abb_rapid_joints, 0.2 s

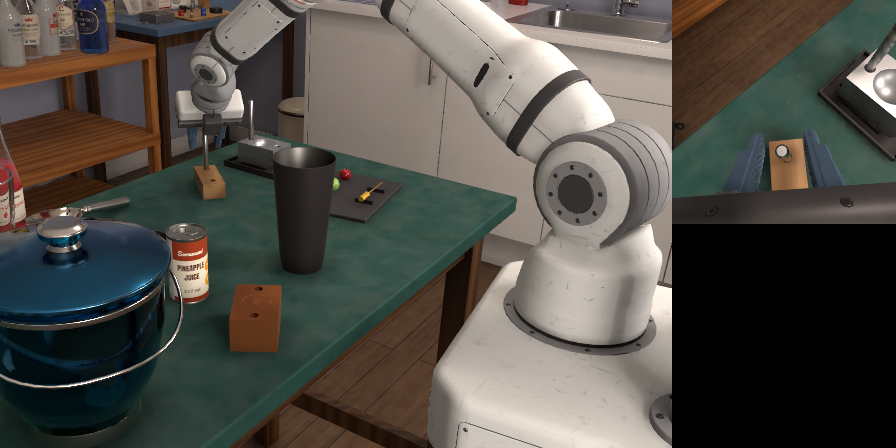R joints 19 56 70 -38 25 57, 791 -313 81, 42 -42 -80, -71 -70 -1, 36. Torso joints 485. Base. Camera -15 798 530, 39 -82 -41, -89 -45 4
MoveAbsJ [19.0,55.8,70.3,-37.6,24.9,57.0], vmax, fine, tool0;
g_MoveTo 35.8;
Set_torso [485.5];
Set_base [0.0,0.0,0.0];

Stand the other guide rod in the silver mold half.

MoveAbsJ [19.0,55.7,70.5,-37.8,24.9,57.2], vmax, fine, tool0;
g_MoveTo 0.8;
